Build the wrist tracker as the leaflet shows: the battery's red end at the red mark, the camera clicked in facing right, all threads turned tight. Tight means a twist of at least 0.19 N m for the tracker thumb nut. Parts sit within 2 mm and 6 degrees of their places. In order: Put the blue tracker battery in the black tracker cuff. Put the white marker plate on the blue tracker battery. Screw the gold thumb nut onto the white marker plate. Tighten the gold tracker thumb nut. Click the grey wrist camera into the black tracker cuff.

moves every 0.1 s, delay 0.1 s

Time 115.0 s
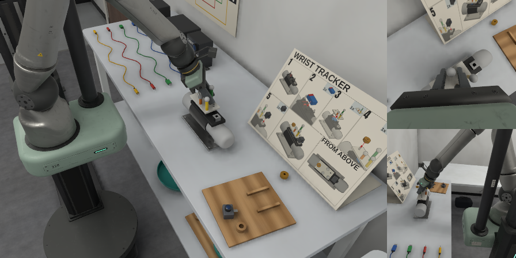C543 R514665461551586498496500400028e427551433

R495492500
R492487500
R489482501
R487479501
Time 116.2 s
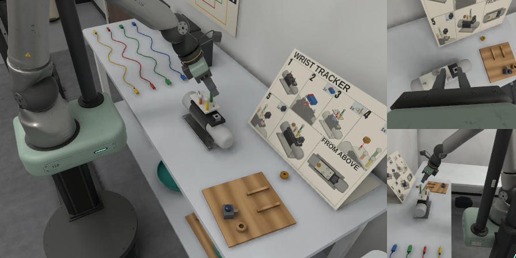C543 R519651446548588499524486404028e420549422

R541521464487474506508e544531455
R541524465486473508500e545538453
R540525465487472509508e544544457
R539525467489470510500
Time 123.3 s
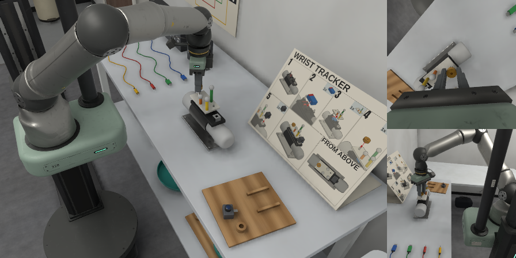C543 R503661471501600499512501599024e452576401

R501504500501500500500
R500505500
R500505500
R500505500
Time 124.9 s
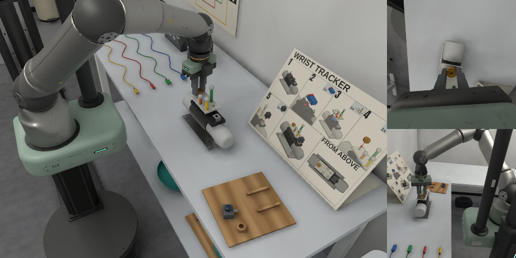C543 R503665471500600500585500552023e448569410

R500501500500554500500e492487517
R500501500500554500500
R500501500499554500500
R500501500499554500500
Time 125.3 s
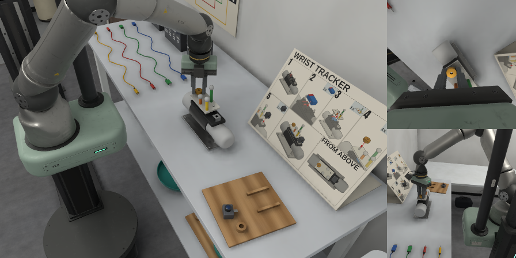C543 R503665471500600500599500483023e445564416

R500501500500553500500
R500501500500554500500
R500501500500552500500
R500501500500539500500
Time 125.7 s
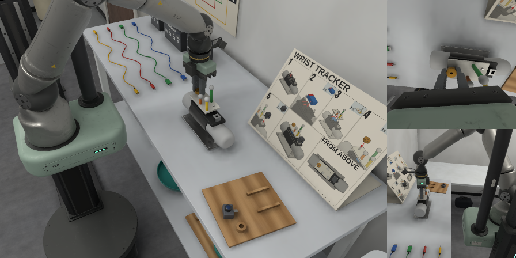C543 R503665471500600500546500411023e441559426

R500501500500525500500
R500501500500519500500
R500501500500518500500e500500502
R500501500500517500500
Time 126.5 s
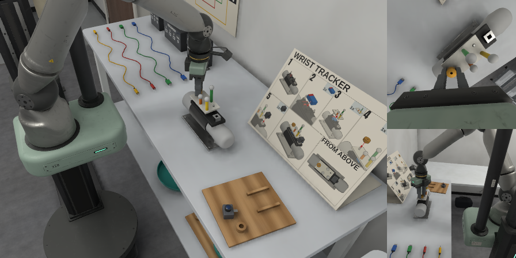C543 R503665471500600500465500406023e438557433

R501501500500554500500
R501501500499554500500
R501501500500554500500
R501501500500554500500
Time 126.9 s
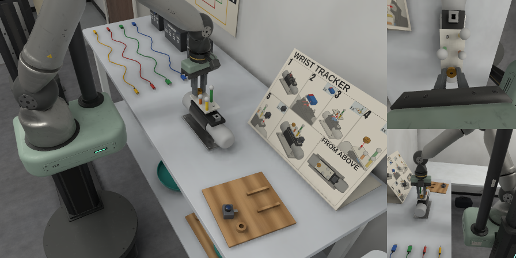C543 R503666471500600500408500461023e436555439

R501501500499553500500
R501501500499549500500
R501501500500542500500
R501501500500525500500
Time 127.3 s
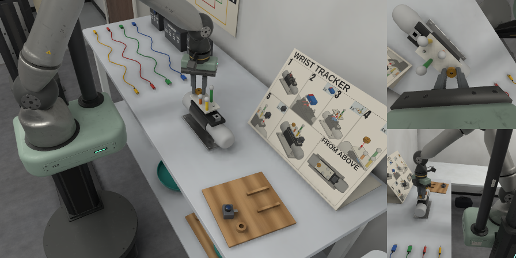C543 R503666471500600500404500529023e435555443

hold
R501501500500501500500
hold
R500500500
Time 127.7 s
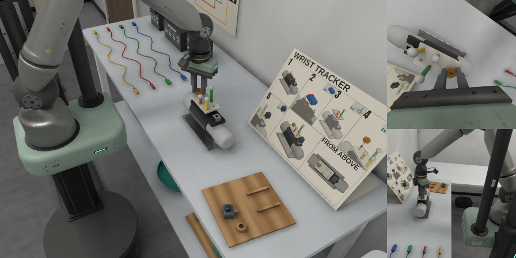C543 R503666471500600500413500550023e434555444

hold
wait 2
R500500500500500500514
hold
hold
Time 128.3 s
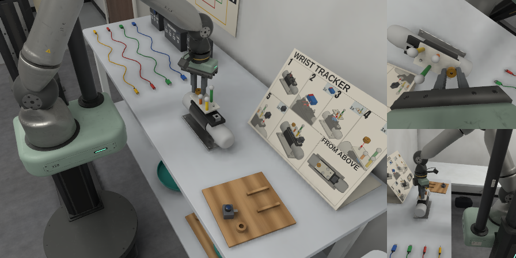C543 R503666471500600500413500550036e434554444

hold
R500500500500499500500
R500500500500489500500
R500500501500475500500
R500500501500462500500
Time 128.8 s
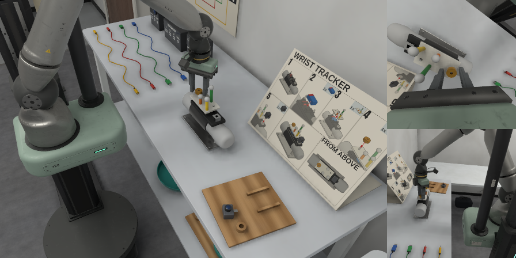C543 R503666471500600500408500539037e435555443

R500500501500452500500
R500500500500447500500
R500500500500446500500
R500500500500446500500
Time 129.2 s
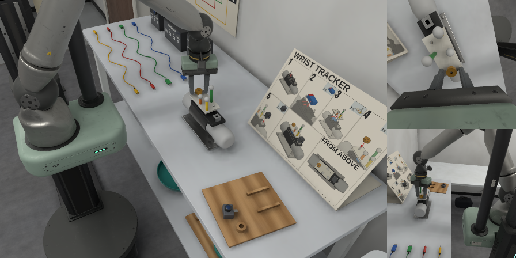C543 R503666472500600500406500467037e436555439

R500500500500446500500
R500500500500446500500
R500500500500446500500
R500500500500446501500
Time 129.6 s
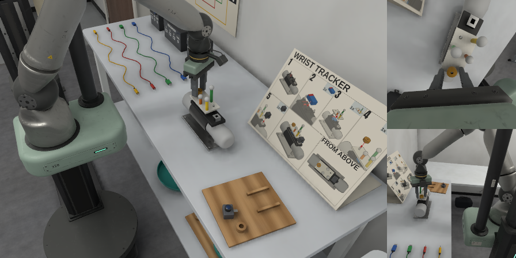C543 R503665472500600500460500408037e438556433

R500500500500446501500
R500501500500447500500e507506482
R499500500500447500500
R500500499500446500500
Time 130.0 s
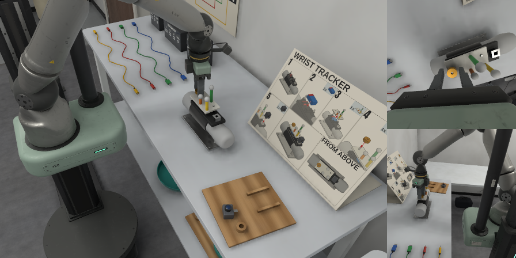C543 R503666472500600500539500408037e441559426

R500500500500446500500
R500501500500446500500
R500500500500446500500
R500500500500446500500
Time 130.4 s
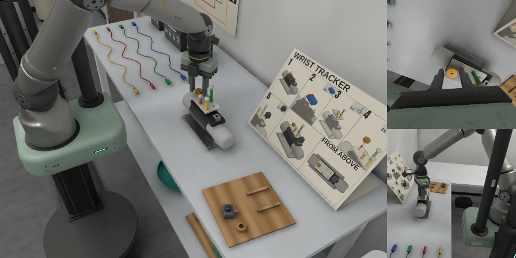C543 R503666472500600500594500467037e444563419

R500500500500447500500e511514479
R500501500500446500500
R500501500500446500500
R500500501500446501500
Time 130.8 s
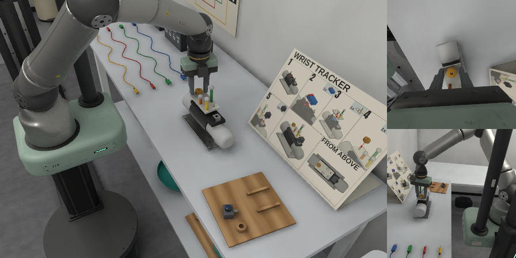C543 R503666471500600500588500547037e449569410

R500500500500447500500
R500500500500446500500
R500500500500446500500e511521483
R501501500500450500500
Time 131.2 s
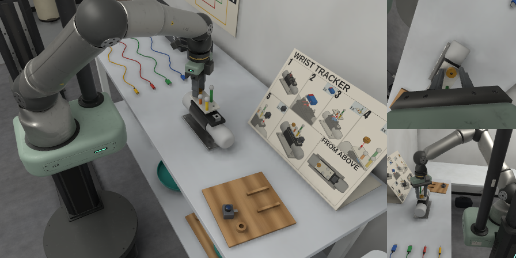C543 R503665472500600500526500597037e453577402

R500500499500456500463
R499500500500471500500
hold
hold
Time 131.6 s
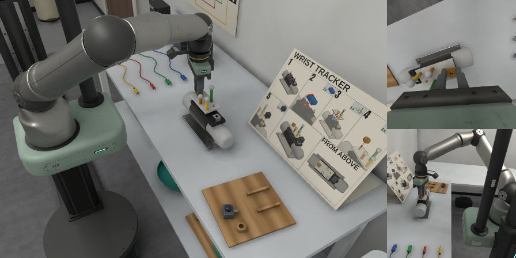C543 R503665471500600500472500596023e455581399

hold
R500500501500511500500
R500500501500525500500
R500500501500538500500e494488509
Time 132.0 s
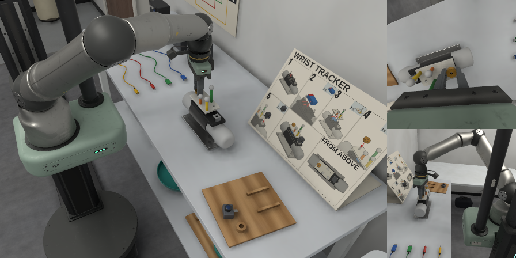C543 R503665471500600500484500599023e454579401

R500501501500549500500
R500501501500553500500
R500500501500554500500
R500500501500554500500
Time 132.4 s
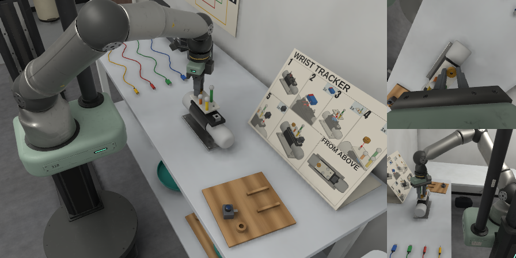C543 R503665471500600500545500589023e451574405

R500501501500554500500e491485517
R500501501500554500500
R500501501500554500500
R500501501500554500500
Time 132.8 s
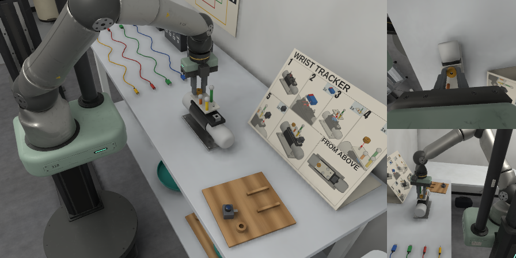C543 R503666471500600500598500517023e446565415

R500501501500554500500
R500501501500554500500
R499501501500554500500e493492516
R499501501500554500500
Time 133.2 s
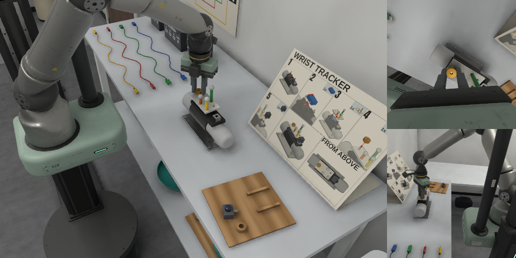C543 R503666471500600500580500440023e442560423

R499501501500554500500
R499501501500554500500
R499500501500554500500
R499500501500553500500
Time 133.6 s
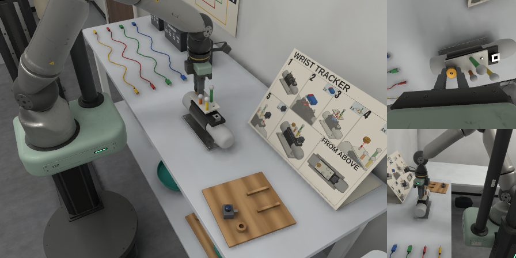C543 R503666471500600500510500400023e439557430

R499501501500553500500
R499500501500554501500
R499500501500554501500
R499500501500554500500
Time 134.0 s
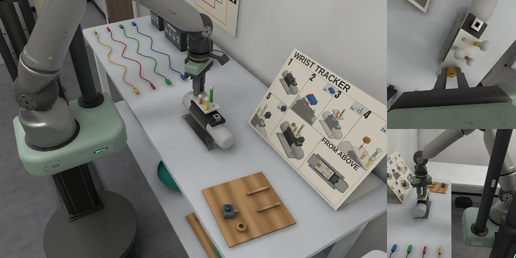C543 R503666471500600500434500425023e437556437

R500500501500554500500
R500500501500554500500
R500500501500553500500
R500500501500550500500
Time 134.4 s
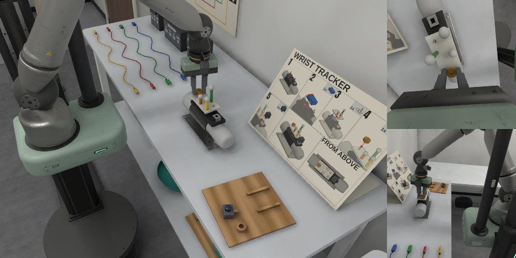C543 R503666471500600500400500498023e435555443

R500500501500545500500
R500500501500529500500
R500500501500511500500
hold
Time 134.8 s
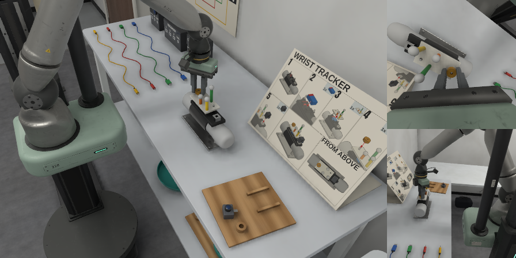C543 R503666471500600500413500550023e434554445

hold
R500500501500499500514
hold
hold
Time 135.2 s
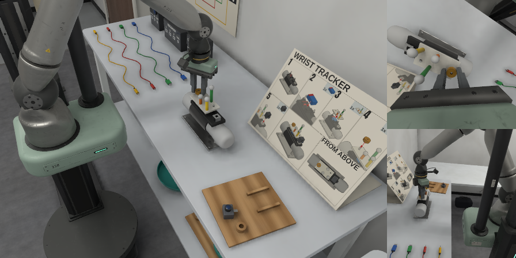C543 R503666472500600500413500550037e434554446

hold
R500501500500495500500
R500501500500482500500
R500500500500468500500e504501489
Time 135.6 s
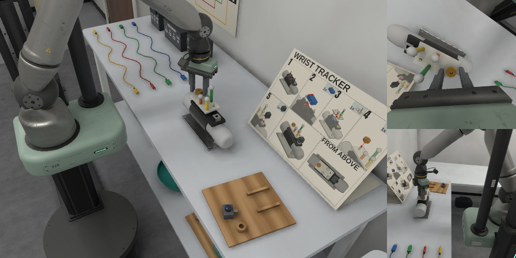C543 R503666472500600500410500544037e434555445

R500500500500456500500
R500500499500449501500
R500500500500447501500
R500500500500446500500
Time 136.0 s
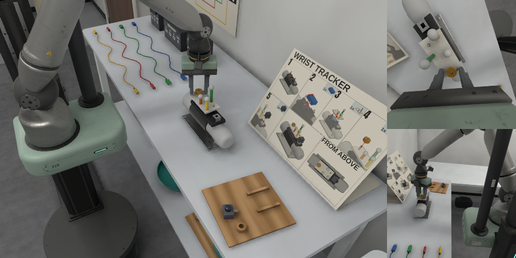C543 R503666471500600500401500487037e436555440

R500500500500446500500
R500500500500446500500
R500500500500446500500
R499500500500446500500
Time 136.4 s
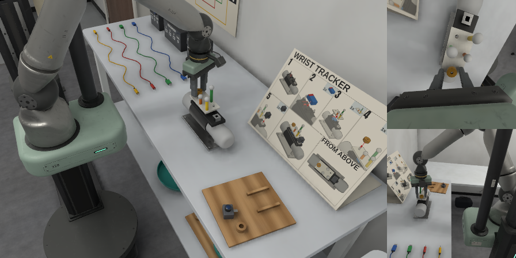C543 R503666472500600500451500413037e438556434

R500500500500446501500
R500500500500447501500
R500500500500446500500
R500500500500446500500e508507481
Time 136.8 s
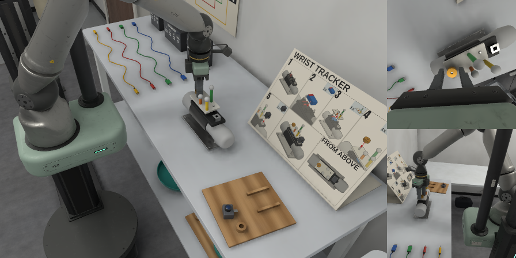C543 R503666472500600500520500402037e440558429

R500501500500446500500
R501501500501447500500
R499500500500446500500
R500500500500446500500
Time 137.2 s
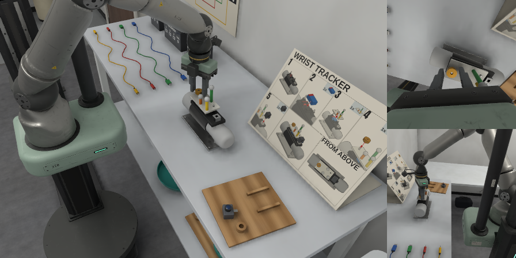C543 R503666472500600500590500457037e444562419

R500500500500446500500
R500500500500446500500
R500500500500447500500e511516480
R500500500500446500500
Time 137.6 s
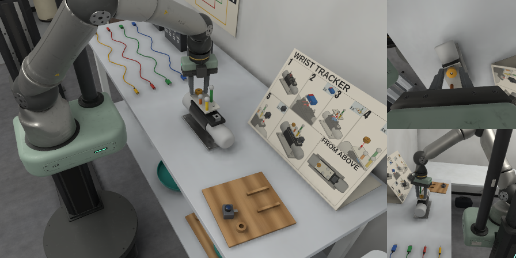C543 R503666472500600500593500537037e448568411

R500501500500446500500
R500501500500446500500
R500500500500446500500
R500500500500448500500e510520484
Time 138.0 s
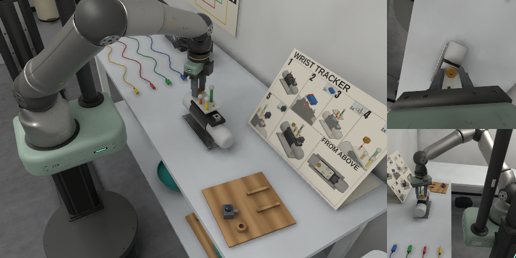C543 R503666471500600500545500589037e451573405

R500500500500452500500
R500500500500463500463
R500500501500481500500
hold
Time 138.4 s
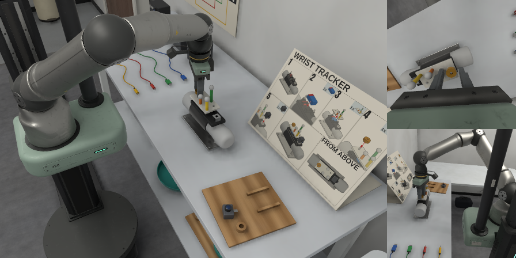C543 R503666471500600500474500597024e455581399

hold
R500500501500505500500
R500500501500518500500
R500501501500532500500
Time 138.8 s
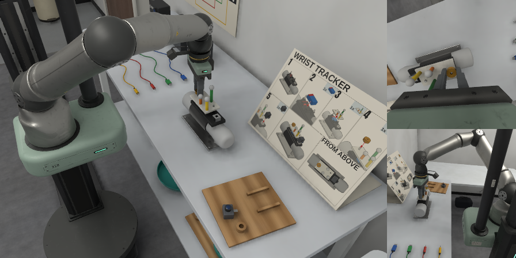C543 R503666471500600500478500598023e455580400

R500501501500544500500e493486511
R500501501500552500500
R500501501500554500500
R500501501500554500500
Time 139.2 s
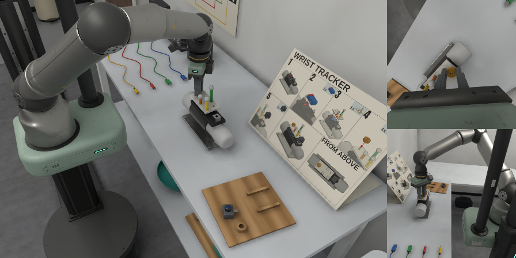C543 R503666471500600500535500594023e452575404

R500501501500554500500
R500501501500554500500e491485517
R500501501500554500500
R500501501500554500500
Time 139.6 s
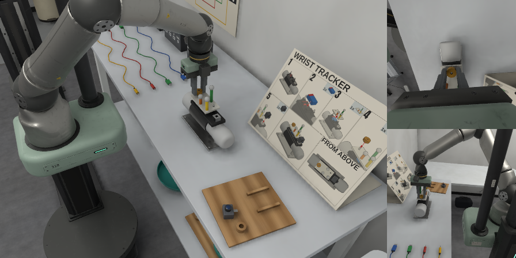C543 R503666471500600500596500528023e447566414

R500501501500554500500
R500501501500554500500
R500501501500554500500
R499501501500554500500e493492516
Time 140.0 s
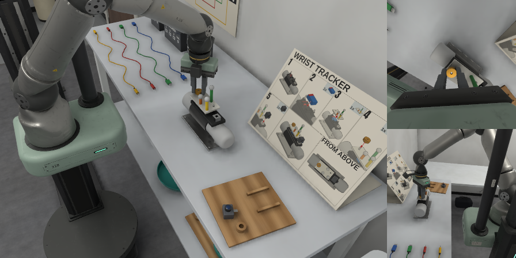C543 R503666471500600500586500448023e443561423

R499501501500554500500
R499501501500554500500
R499501501500554500500
R499501501500554500500
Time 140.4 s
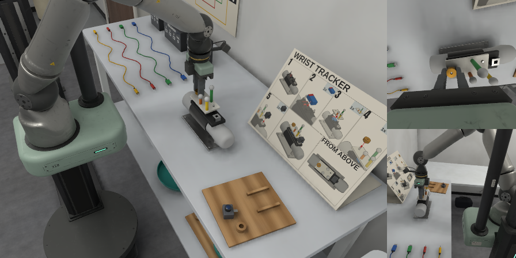C543 R503666471500600500520500402023e440558430

R499501501500554500500
R499501501500554500500
R499501501500554500500
R499501501500554500500
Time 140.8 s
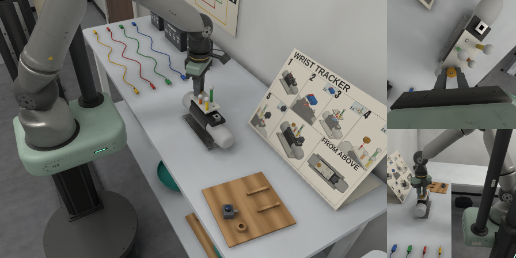C543 R503666471500600500442500419023e437556436

R500501501500553500500
R500501501500553500500
R500501501500554500500
R500501501500552500500
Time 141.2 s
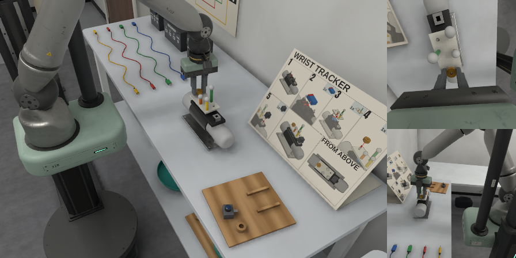C543 R503666471500600500401500487023e435555442

R500501501500548500500
R500501501500538500500
R500501501500520500500
hold
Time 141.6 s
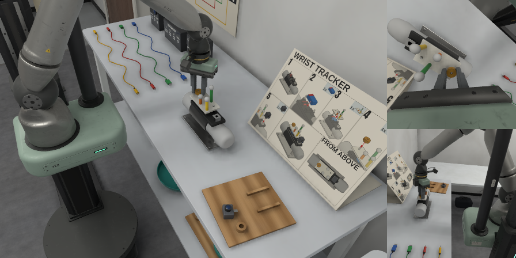C543 R503666471500600500413500548023e434554446

hold
R500501501500500500514
hold
R500500500500498500500
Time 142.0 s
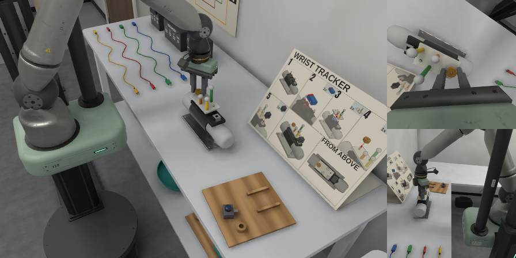C543 R503666472500600500414500550037e434554446

R500500500500488500500e502501493
R500500500500475500500
R500500499500462500500
R499500500500452501500
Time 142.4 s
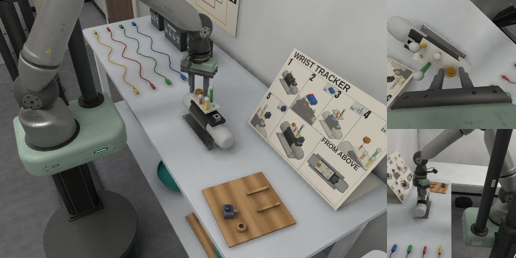C543 R503666472500600500403500526037e435555442

R500500500500447501500
R501500500500446500500
R500500500500446500500
R500500501500446500500
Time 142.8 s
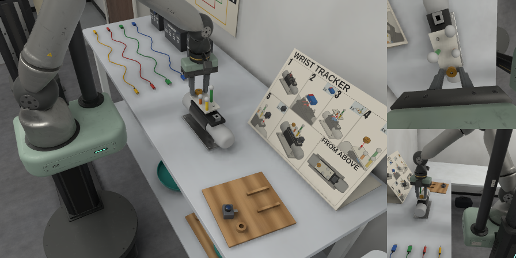C543 R503666471500600500414500449037e437556437

R500500500500446500500
R500500500500446500500
R500500500500446501500
R500501500500446501500
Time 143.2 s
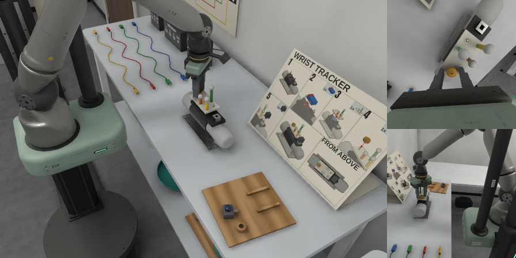C543 R503666472500600500479500402037e439557432

R500501500500446500500
R500500500500447500500e507506481
R500500500500447500500
R500500499500446500500
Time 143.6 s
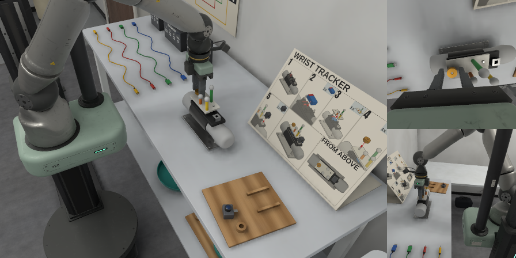C543 R503666472500600500557500418037e442560424

R499500500500446500500
R500500500500446501500
R500501500500446501500
R500500500500446500500
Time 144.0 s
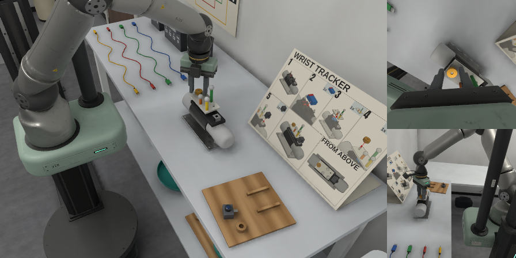C543 R503666472500600500599500487037e446564416

R500500500500446500500e510515479
R500500500500446500500
R501501500501447500500
R500500500500446500500
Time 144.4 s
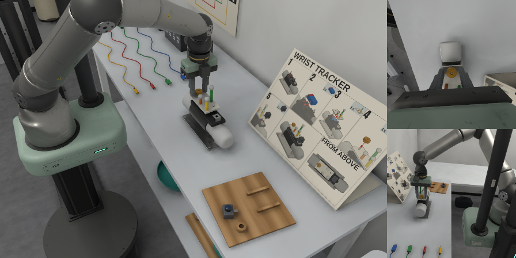C543 R503666471500600500577500564037e450571408

R500500500500446500500
R500500500500447500500
R500501500500450500500e510520484
R500501500500455500463
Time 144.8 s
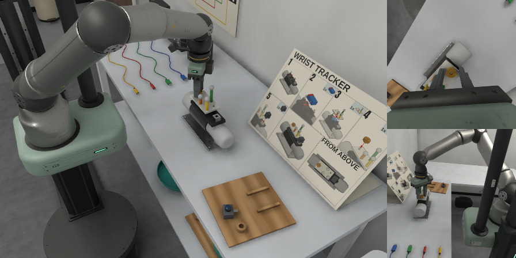C543 R503666471500600500507500600037e454579401

R500500500500471500500
hold
hold
hold
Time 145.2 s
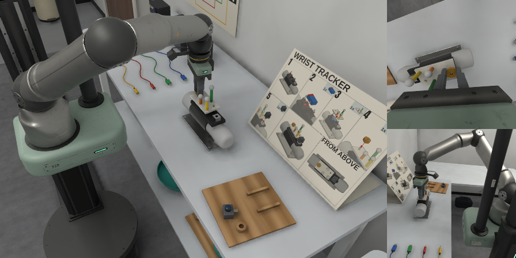C543 R503666471500600500472500596023e455582399

R500500501500511500500
R500500501500525500500
R500500501500539500500
R500500501500549500500e492484513
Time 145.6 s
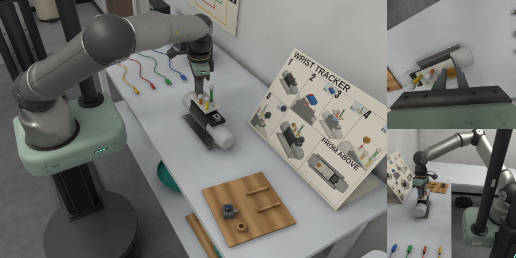C543 R503666471500600500490500599023e455580400

R500500501500553500500
R500500501500554500500
R500500501500554500500
R500500501500554500500
